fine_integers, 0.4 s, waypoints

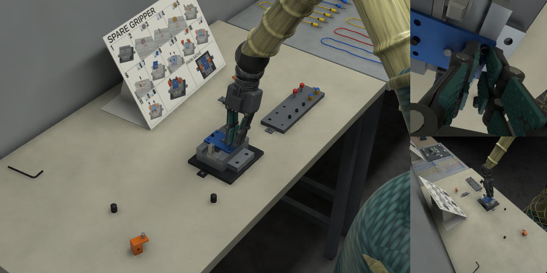R 702 -314 83, -4 29 -96, -99 -14 -1, 11. Base. Camera -110 747 1164, 51 -59 -63, -75 -66 0
70209,-31399,8298,-22107,19160,3235,1075,0,0,0

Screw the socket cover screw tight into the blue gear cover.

70484,-31289,8258,-19846,21219,2963,0,3,1,-1
